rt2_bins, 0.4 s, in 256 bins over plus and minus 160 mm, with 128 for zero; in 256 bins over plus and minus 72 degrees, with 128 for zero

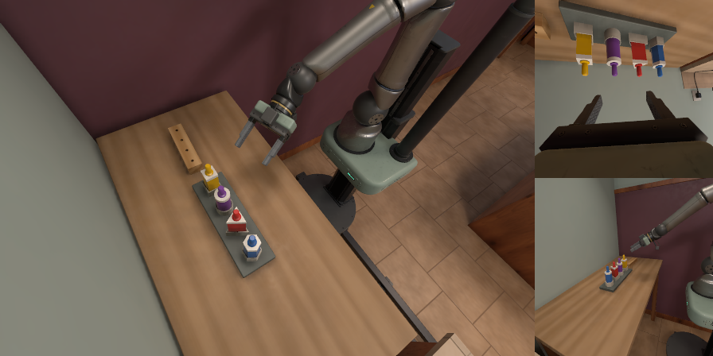R 514 4 237, 81 29 -51, -34 94 0, 80. Base. Camera 731 346 788, -32 -40 -86, -84 54 6

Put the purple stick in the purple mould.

1 128 128 128 128 128 128 71 128 128 128
